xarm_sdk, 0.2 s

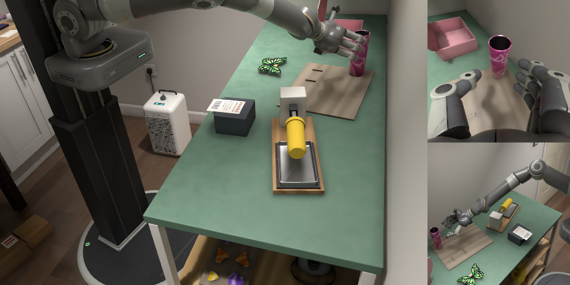R 625 645 154, 30 79 -54, 94 -35 1, 73, tips 0 -49 175, 30 47 178, 0 47 178, -30 47 178. Base. Camera 1007 -662 750, -50 62 -60, 82 56 -10
arm.set_servo_cartesian([624.8, 644.5, 154.2, 179.3, -57.1, 70.2])
arm.set_gripper_position(409)
arm.move_thumb(0.0, -49.4, 175.5)
arm.move_index(30.3, 47.5, 178.0)
arm.move_middle(0.0, 47.3, 178.2)
arm.move_ring(-30.3, 47.4, 178.0)
base.move(0.0, 0.0, 0.0)

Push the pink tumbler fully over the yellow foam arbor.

arm.set_servo_cartesian([625.6, 663.1, 133.3, 179.6, -60.1, 66.0])
arm.set_gripper_position(410)
arm.move_thumb(0.0, -49.6, 175.5)
arm.move_index(30.3, 47.8, 178.0)
arm.move_ring(-30.3, 47.2, 178.1)
